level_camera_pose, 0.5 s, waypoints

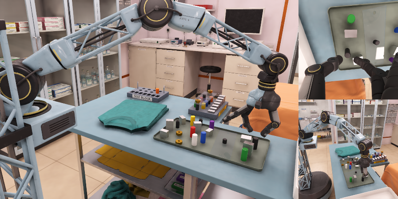R 441 442 871, -2 100 4, -77 -4 64, 30, tips 0 -28 176, 30 125 157, 0 25 178, -30 120 161. Base. Camera 537, 0 34 94, 100 0 0
R610610468498600504423496564030t500500500i500500500m500500500r500500500 B500500500

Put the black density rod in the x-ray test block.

R611617468498600504423496564030i500499500r500504496
